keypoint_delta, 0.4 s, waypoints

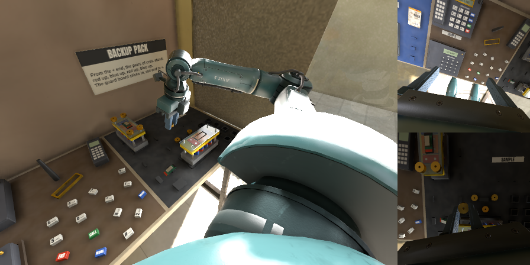R -96 317 436, -23 96 14, 50 0 87, 22. L -412 156 96, 0 100 0, 60 0 80, 110. Base. Head -53 39. Camera 439, 0 63 77, 100 0 0

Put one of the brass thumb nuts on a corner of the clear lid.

R552504452505500499489500486 L501500500499499499499499499 B500500500
